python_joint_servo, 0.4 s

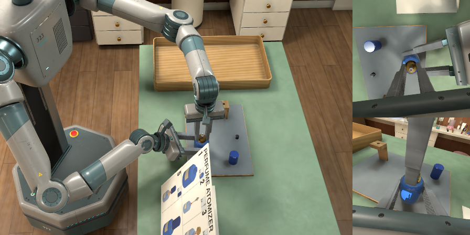R joints 42 31 -61 105 -155 41 29, 705 -9 46, 67 58 -47, 65 -76 0, 55. L joints 80 7 -80 67 -103 94 -2, 702 -11 95, 0 0 -100, -87 -50 0, 26. Torso joints 694. Base. Camera 946 -913 1342, -23 59 -77, 93 37 1
right.servo_j([0.733, 0.538, -1.057, 1.829, -2.703, 0.724, 0.514])
right.gripper.move(0.055)
left.servo_j([1.391, 0.121, -1.389, 1.165, -1.802, 1.643, -0.033])
left.gripper.move(0.026)
torso.move(0.694)
base.move(0.000, 0.000, 0.000)

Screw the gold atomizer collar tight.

right.servo_j([0.738, 0.541, -1.062, 1.825, -2.692, 0.716, 0.507])
right.gripper.move(0.045)
left.servo_j([1.407, 0.121, -1.419, 1.160, -1.777, 1.625, -0.469])
left.gripper.move(0.040)
